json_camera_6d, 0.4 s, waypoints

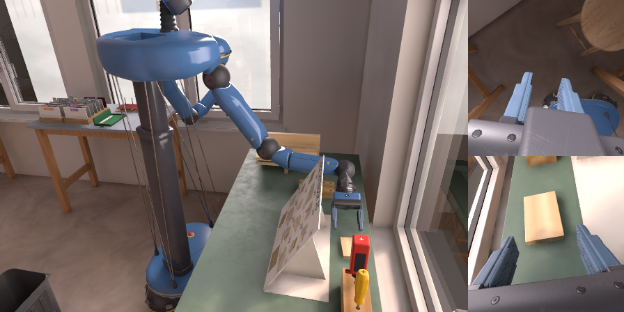R 404 251 1225, -10 89 -45, -99 -2 17, 78. L -25 -266 2225, 19 79 59, 58 39 -71, 36. Base. Camera 1648, -6 -89 -46
{"right": {"position": [0.404, 0.251, 1.225], "rotation": [-0.141, -0.462, -0.876, -0.985, -0.023, 0.170], "gripper": 0.078}, "left": {"position": [-0.025, -0.266, 2.225], "rotation": [0.790, -0.477, 0.386, 0.583, 0.389, -0.713], "gripper": 0.036}, "base": [0.000, 0.000, 0.000]}

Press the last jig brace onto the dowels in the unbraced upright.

{"right": {"position": [0.404, 0.262, 1.221], "rotation": [-0.142, -0.463, -0.875, -0.985, -0.022, 0.172], "gripper": 0.078}, "left": {"position": [-0.024, -0.266, 2.226], "rotation": [0.790, -0.477, 0.386, 0.583, 0.389, -0.714], "gripper": 0.036}, "base": [0.000, 0.000, 0.000]}
